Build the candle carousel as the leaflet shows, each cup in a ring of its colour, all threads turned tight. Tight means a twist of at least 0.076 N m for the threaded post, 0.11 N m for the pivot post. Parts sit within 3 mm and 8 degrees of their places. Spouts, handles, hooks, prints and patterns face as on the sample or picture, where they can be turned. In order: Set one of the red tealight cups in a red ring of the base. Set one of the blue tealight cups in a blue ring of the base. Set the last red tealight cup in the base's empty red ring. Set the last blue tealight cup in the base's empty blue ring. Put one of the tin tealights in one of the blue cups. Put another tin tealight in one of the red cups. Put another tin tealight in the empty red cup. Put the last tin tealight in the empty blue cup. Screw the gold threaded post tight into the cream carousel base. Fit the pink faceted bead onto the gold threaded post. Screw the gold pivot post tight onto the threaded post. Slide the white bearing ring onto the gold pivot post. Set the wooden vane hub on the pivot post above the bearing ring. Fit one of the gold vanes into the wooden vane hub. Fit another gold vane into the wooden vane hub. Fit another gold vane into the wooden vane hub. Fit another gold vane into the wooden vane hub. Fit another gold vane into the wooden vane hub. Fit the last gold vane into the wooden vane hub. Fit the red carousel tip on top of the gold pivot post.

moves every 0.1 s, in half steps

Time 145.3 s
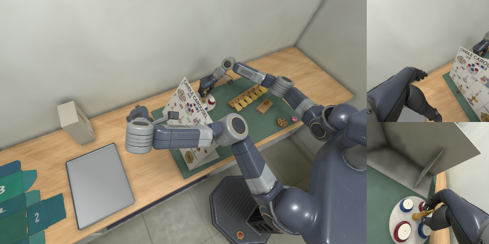C558 R542721437501600501403501476011t514534625i524561625m506559625r490540566l478540559e635674414 L474648337514597518546510412096t515512623i521394624m504394625r487393622l472396602e544629323

R502498496500582503500t502514495i499495498m500495497r500500497l501500497e558498514
R499498496500582503500t503515494i499493497m500494497e535502506
R499498496500582500500t503515495i499492498m500493498r500500497e509522496
R498498497500586500500i499492497r500500497l500500498e484550482
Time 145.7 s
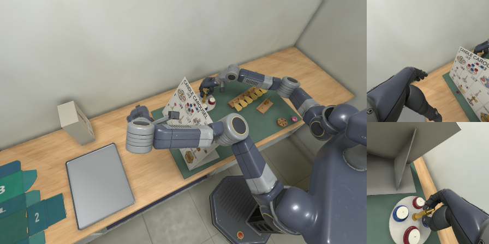C558 R543721437500600501407500538008t514535624i524560625m507558624r490540562l479540556e644676415 L474647338514597518546510412096t515512623i521394624m504394625r487393622l472396602e544629323

R498496497498590501500l500500498e464554475
R498498497498596501500t503516495m499495498r500500497l500501498
R499498498500592500500l500501498
R499496498502558499500i498494498r500501497l500501498
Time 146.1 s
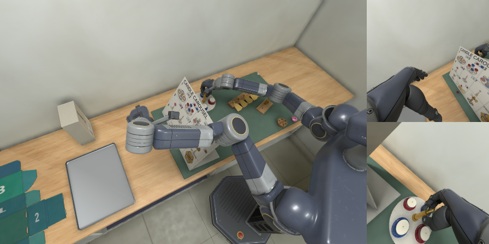C558 R542721437499600500450499586008t513535624i524559624m506557624r490540559l479541553e635683411 L474647337514597518546510412096t515512623i521394624m504394625r487393622l472396602e544629323

R499496498502522499500
Rt505517494l500501498
Rr499501499
Rt504513496i499495498m500497498
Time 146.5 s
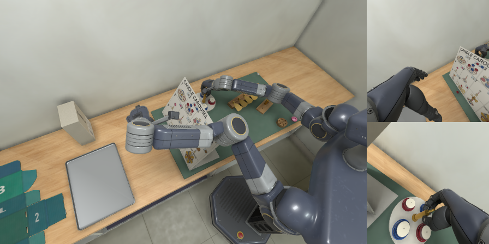C558 R542721437500600501454499589008t514535624i523559625m506557624r490541557l478542551e633683410 L474647337514597518546510412096t515512623i521394624m504394625r487393622l472396602e544629323

Rt501504499i500498499m500499499r500501500l500500501
Rt500499500i500501500m500501500r501499501l500499501
Rt500498500i500502500m500502500
Rt500497500i500504500m500503500
Rt500497499i500504500m500504500
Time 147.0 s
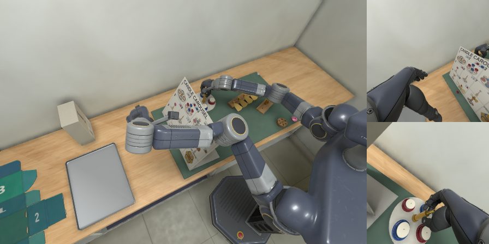C558 R542720437500600501453499589013t513531624i523560624m506558624r491540558l478541552e633683410 L474648337514597518546510412096t515512623i521394624m504394625r487393622l472396602e544629323

Ri500501500
Rt501498500m500504500r500500501l501500501
R503500498500498500500i500501501m500503501r499500503l500500502
R502500499500490500500i500502501m500503501r499499504l501498503
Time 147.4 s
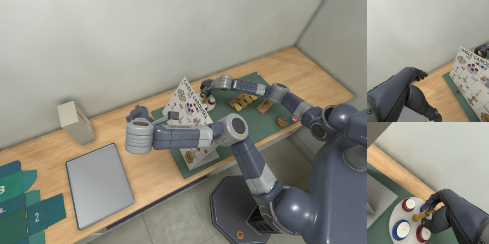C558 R542720437500600501453499588020t514528624i523563625m506563625r491540559l478541553e633683410 L474648337514597518546510412096t515512623i521394624m504394625r487393622l472396602e544629323

R502500499500476500500l500499505
R502498499499446498500t501500500i500501500m501501500r500500502
R503498498499416498500r500500502l500500504e543500510
R503498500498408501500r500500502l500500502e540488513
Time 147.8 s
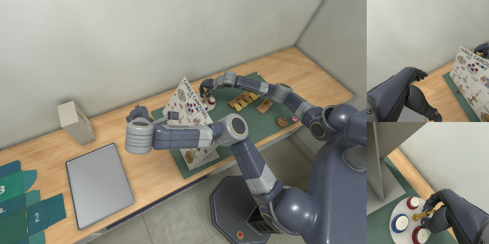C558 R542721436501600500423501563022t514528624i523565625m506565625r490540563l478539558e640684412 L474647337514597518546510412096t515512623i521394624m504394625r487393622l472396602e544629323

R503498500500414503500r500500502
R502498499501416502500r500500502
R502498499500416500500
R499498498500416500500r500501501l501500500
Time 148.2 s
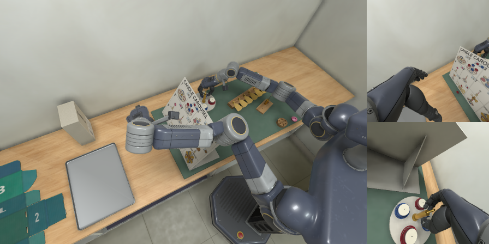C558 R542721437501600500400501504022t515528624i523565625m507565625r490539565l478539559e640682413 L474647337514597518546510412096t515512623i521394624m504394625r487393622l472396602e544629323

R500498500500418500500r500501501
R502498499500420500500
R502498496501442502500
R501498494501476502500
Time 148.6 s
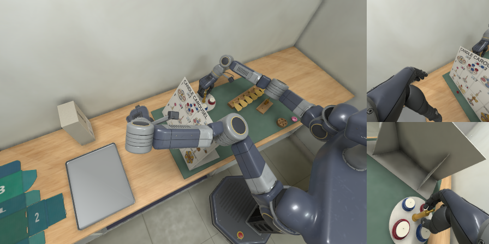C558 R542721437500600500413500451022t515528624i523565625m507565625r490540566l479539559e627676410 L474648338514597518546510412096t515512623i521394624m504394625r487393622l472396602e544629323

R503498498
hold
hold
hold
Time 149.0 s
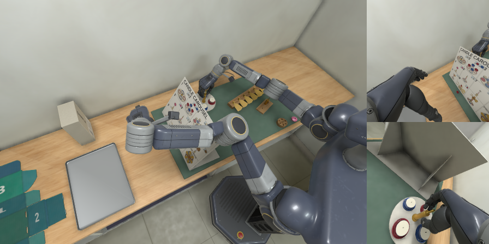C558 R542721437500600500414500449022t515528624i523565625m507565625r490540566l479539559e626675410 L474647337514597518546510412096t515512623i521394624m504394625r487393622l472396602e544629323

Rt500505500i500496500m500495500
hold
Ri500496500m500495500
Rt500504500i500496500m500496500
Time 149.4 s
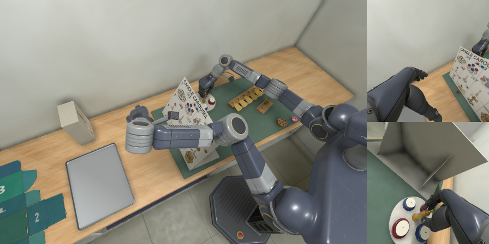C558 R542721437500600500414500449013t515532624i523561625m507560625r490540566l479539559e626675410 L474647337514597518546510412096t515512623i521394624m504394625r487393622l472396602e544629323

Rt501502499i500499499m500499499
Rt501508497i500497498m499497498r500500498l500500498
Rt502514495i499495498m499495497r500500497
Rt502515495i499494498m499494497l500500497
R502498496500502500500i499493498m500495498r500500497
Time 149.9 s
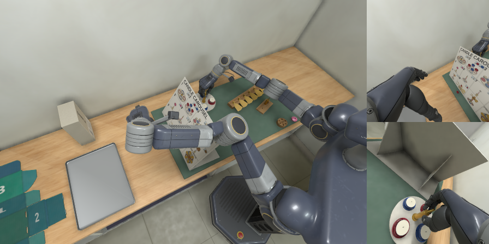C558 R542721437500600500414500449009t515535623i524560625m506558624r490540564l479540557e626675410 L474648338514597518546510412096t515512623i521394624m504394625r487393622l472396602e544629323

R502498496500510500500t501514496r500500497l501501498
R500498497500528500500r500500497l501501498e529510508
R502498499500558500500r500500497l501501498
R502498496501580502500t502514495l500500498
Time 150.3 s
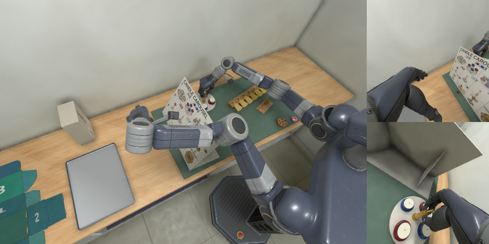C558 R542721437501600500404501471008t514535624i524559624m506557624r490540560l479541555e634679412 L474648337514597518546510412096t515512623i521394624m504394625r487393622l472396602e544629323

R501498494501588502500i498493498r500501497l500500498e549536498
R499498496498588501500e517550482
R498498497498590501500l500501498e488566467
R499498498500594500500e469554466
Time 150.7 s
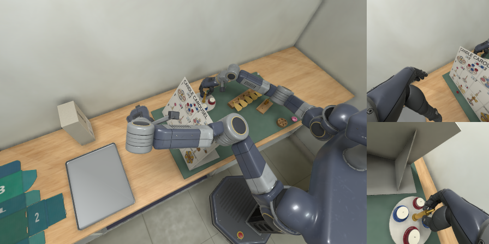C558 R542721437500600500407500537008t514535624i524559625m506558624r490541558l479541552e640690409 L474648338514597518546510412096t515512623i521394624m504394625r487393622l472396602e544629323

R499498498500598500500r499501499
R499498498500600500500
R500498500500576500500
R500498500502534499500t504515495r500501499
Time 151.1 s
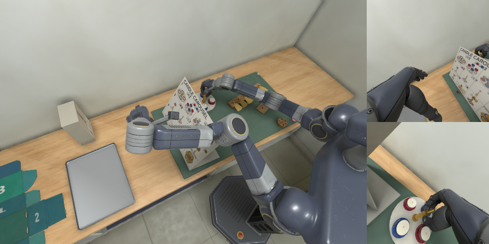C558 R542721437499600500450499587008t513534624i523558625m506557624r490542557l478541551e631693404 L474647337514597518546510412096t515512623i521394624m504394625r487393622l472396602e544629323

hold
R500498500499502498500
hold
Rt505514495m500496499
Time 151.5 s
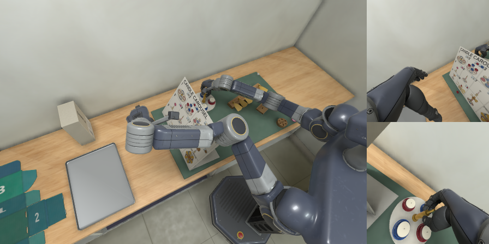C558 R542721436499600500454499589008t513534624i523558625m506557624r490542556l478541551e630693404 L474647337514597518546510412096t515512623i521394624m504394625r487393622l472396602e544629323

Rt502507498i499497499m500498499
Rt500499500i500501500m500501500
Rt500499500i500502500m500502500
R502498499t500498500i500503500m500503500
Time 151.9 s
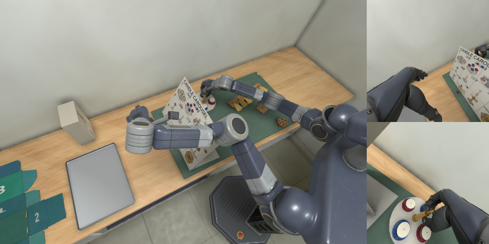C558 R542721437499600500454499589012t513532624i523559625m506558624r490542556l478541551e630693404 L474648337514597518546510412096t515512623i521394624m504394625r487393622l472396602e543629323

Rt500498500i500504500m500504500
Rm500503500
hold
Rt501499500i500501500m500502500r500498503l500499503
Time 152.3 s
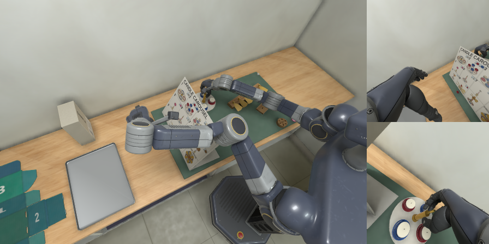C558 R542721437500600500454500589017t513530624i523563625m506562624r490542556l478541551e630693404 L474648337514597518546510412096t515512623i521394624m504394625r487393622l472396602e544629323

R502498499500494500500t502499501i500502501m500502501r500498506
R502498499500484500500m500503501r500498506l501497504
R503500498500458500500t501499500r500500503l501499505e527500510
R503500498500424500500r500500502
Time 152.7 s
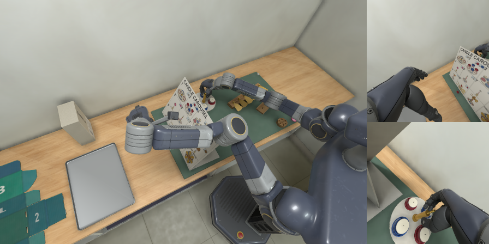C558 R542721436500600500434500575021t514529624i523565626m506565625r490540562l479539557e633693405 L474647337514597518546510412096t515512623i521394624m504394625r487393622l472396602e544629323

R503498500500406500500r500500502
R503498500500404500500r500500502l500500502
R502498499500404500500r500500502
R502498499500404500500r500500502e484462515
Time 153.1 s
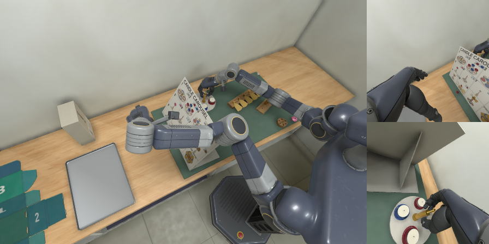C558 R542721437501600500401501512021t514528624i523565626m506565625r490540565l479539559e638691408 L474647337514597518546510412096t515512623i521394624m504394625r487393622l472396602e544629323

R500498500500406503500
R500498500500412503500
R500498497500422500500
R502496496500450500500
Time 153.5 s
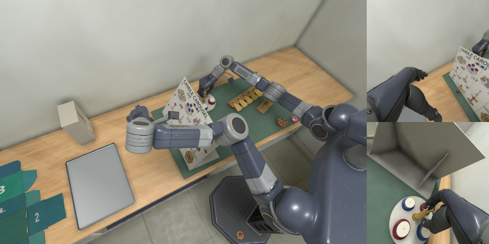C558 R542721437500600500412500452021t514528624i523565626m506565625r490540566l479539560e627680409 L474648338514597518546510412096t515512623i521394624m504394625r487393622l472396602e544629323

hold
hold
R503498498501500502500
hold
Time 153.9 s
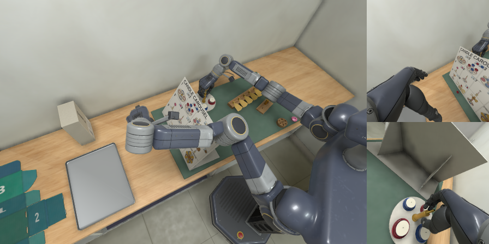C558 R542721437499600500414500449021t514528624i523565626m506565625r490540566l479539560e625678409 L474647337514597518546510412096t515512623i521394624m504394625r487393622l472396602e544629323

hold
Rt501503500i500496500m500497500
Rt501504500i500494500m500495500
Ri500494500
R503500498t500503500m500495500
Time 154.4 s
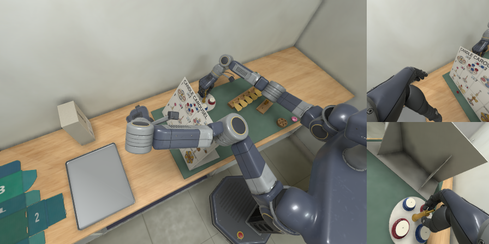C558 R542721437499600500414500449014t515532624i524560626m506561625r490540566l479539560e625679409 L474648337514597518546510412096t515512623i521394624m504394625r487393622l472396602e544629323

Rt500503500
Rt500501500i500497499m500500499
Rt501506498i499495498m500499498r500500498l500500499
Rt501510497i499493498m500496498r500500497l501500497
Rt501508497i499495498m500497499
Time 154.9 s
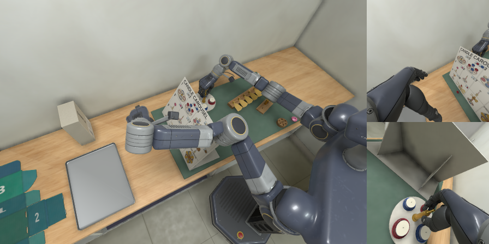C558 R542721437500600500414500449010t515533624i524558625m506559624r490540564l479539558e625679409 L474648337514597518546510412096t515512623i521394624m504394625r487393622l472396602e544629323

R502498499500508500500t501509497i499494498r500500497
R502498499500522500500m500497499r500500497l500500498
R502498499502548499500t501510497i499493498m500496499l500500498e545530506
R502498496502576499500t501511497r500500497l500500498
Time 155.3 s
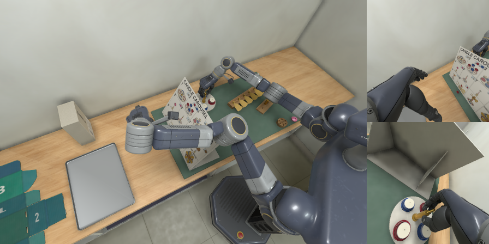C558 R542721437500600501406501467009t515534624i524558625m506558624r490540561l479539555e631683409 L474648337514597518546510412096t515512623i521394624m504394625r487393622l472396602e544629323

R502498496500590500500l500501498e540564483
R502498499498594501500t502512496i498492497m500496498r500501497l500501498e514564469
R502498499498596501500t503514495i498491497m500494497l500501498
R500498497500596500500l500501498
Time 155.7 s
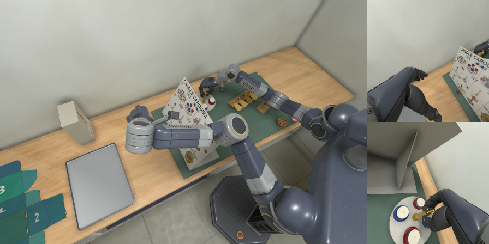C558 R542721437500600500406500535008t514534623i524558625m506558624r490541558l479540553e637695405 L474647337514597518546510412096t515512623i521394624m504394625r487393622l472396602e544629323

R500498497500598500500r500501499
R500498497500600500500l500501499
R500498500501578502500
R500496500502538499500t504514495r499501499
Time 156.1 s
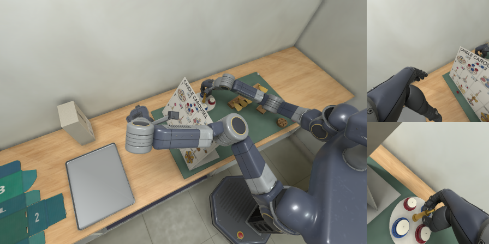C558 R542721437499600500450499586008t514534623i524557625m507557624r490541557l478542551e630696402 L474648337514597518546510412096t515512623i521394624m504394625r487393622l472396602e544629323

hold
hold
R502496499500500500500t503510497i498495498m499497498r500501499
Rt501503499i499498499m500499499r501500500
